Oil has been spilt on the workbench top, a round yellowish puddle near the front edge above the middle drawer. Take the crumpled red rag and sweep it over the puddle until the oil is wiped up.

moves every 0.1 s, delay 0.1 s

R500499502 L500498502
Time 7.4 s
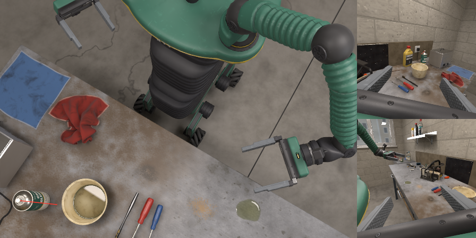C576 R437757378557521421423481439110e429672444 L550759277405517476477513597110e589693345

L493500504500500499500
L483503507500500498497
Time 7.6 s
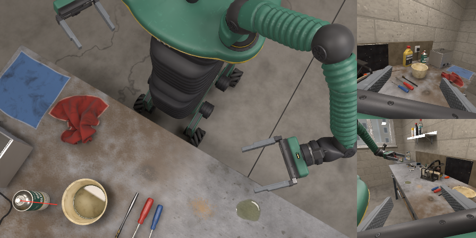C576 R437757378557521421423481439110e429672444 L550759277405517475477513597110e589693345

L472507511501500497500
L464509514502500496500
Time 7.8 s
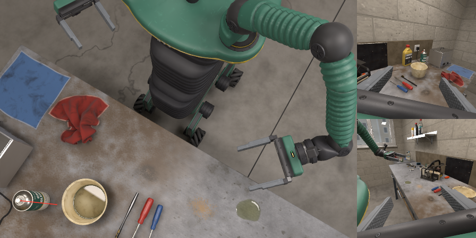C576 R437757378557521421423481439110e429672444 L545760279405519475478513597107e588691345

L457511516502501495500
L453512518502501494496
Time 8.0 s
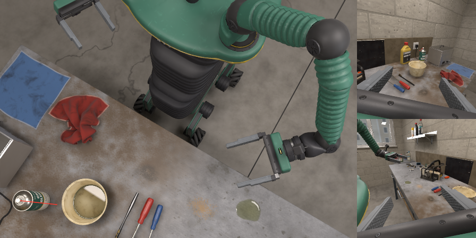C576 R437757378557521421423481439110e429672444 L537763282405522476478512597107e585689346

L451513518502500494500
L451513518502500494500
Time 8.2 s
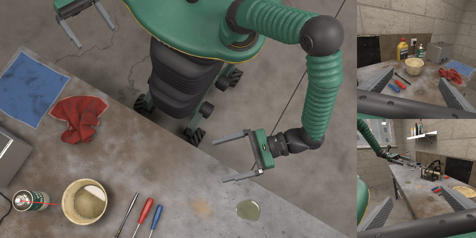C576 R437757378557521421423481439110e429672444 L526766285406526477479511597103e581686346

L451513518502501494500
L451514518502501494496
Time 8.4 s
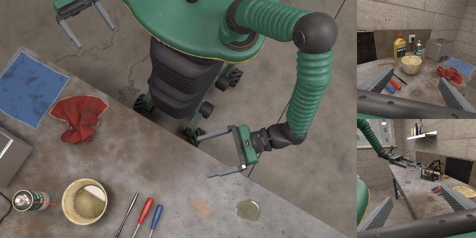C576 R437757378557521421423481439110e430672444 L515769289407530477479511597103e576683346

L451514518502500494500
L451513518503500494500
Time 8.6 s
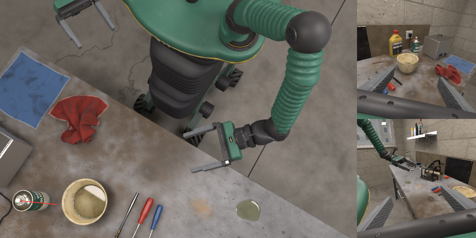C576 R437757378557521421423481439110e430672444 L505773292409534478480510598099e572682346

L452513518503500494500
L452513518502500494495
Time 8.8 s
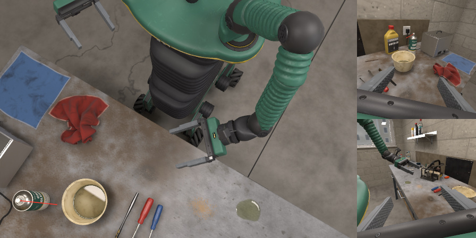C576 R437757378557521421423481439110e430672444 L494776296410539479481509598099e567680345

L452513518502500494500
L452513518502500494500
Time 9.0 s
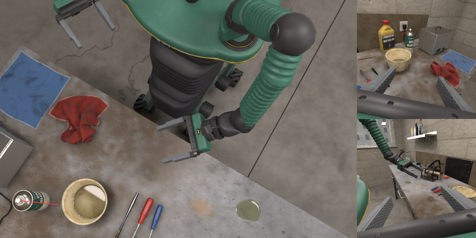C576 R437757378557521421423481439110e430672444 L483779299412543480482508598094e563680344

L452513518502500494500
L451513517502500494496
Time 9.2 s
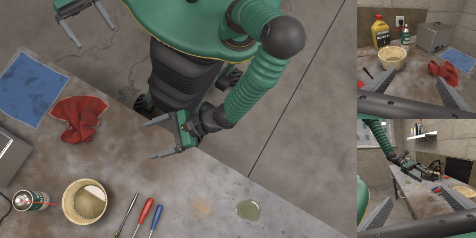C576 R437757378557521421423481439110e430672444 L473782303414547481482507598094e558680343

L451513516502500495500
L452513516502500495500
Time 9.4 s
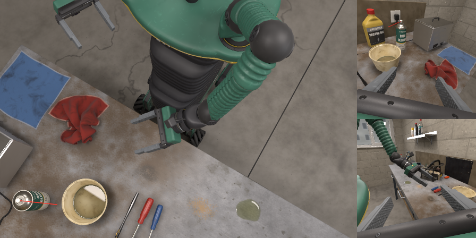C576 R437757378557521421423481439110e430672444 L462786307416551482483506598090e551681341

L452512517502500494500
L451512517502500494500
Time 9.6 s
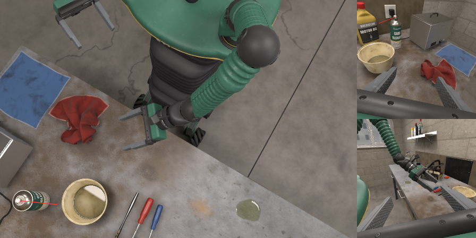C576 R437757378557521421423481439110e430672444 L452789310418555484484505599090e545683339

L451512516501500495500
L452513516501500495500
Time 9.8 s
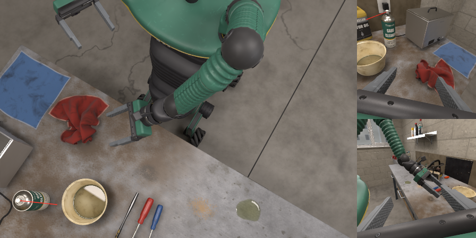C576 R437757378557521421423481439110e430672444 L441792314420558485484504599090e536685338

L452513516502499495500
L452514516502499495500
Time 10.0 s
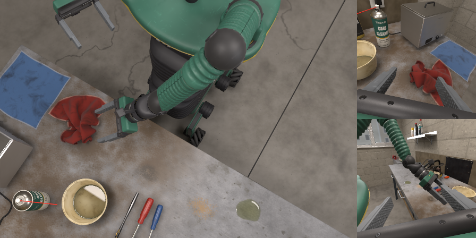C576 R437757378557521421423481439110e430672444 L431796317423562486485503599090e527687339

L454519515502500494500e452516516
L457523514501500494500e450519520
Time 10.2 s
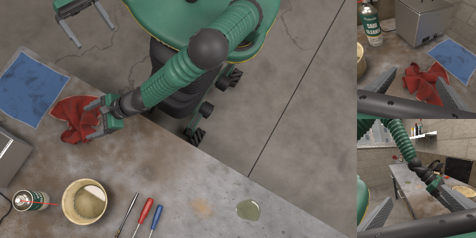C576 R436757378557521421423481439110e430672444 L420800321425565488485502599090e518690340

L464528511501499495500e454523519
L473532508501499496500e462526513
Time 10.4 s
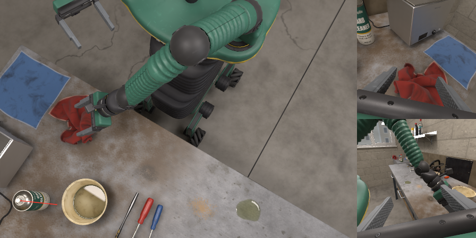C576 R436757378557521421423481439110e430672444 L411806324428569489486501599090e508694344

L482530505501499497500e471526508
L488524502500499498500e478522506
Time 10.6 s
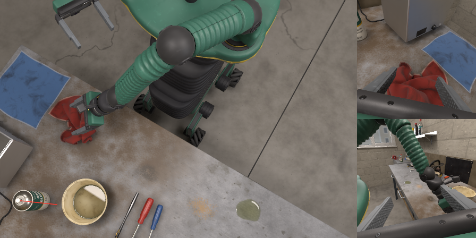C576 R436757379557521421423481439110e430672444 L406813326431571490485500599090e499700346

L493515501500500499500e486515505
L498505500
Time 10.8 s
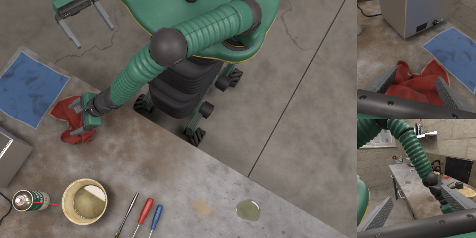C576 R436757378557521421423481439110e430672444 L403818327432573490485500599090e495705347

hold
hold
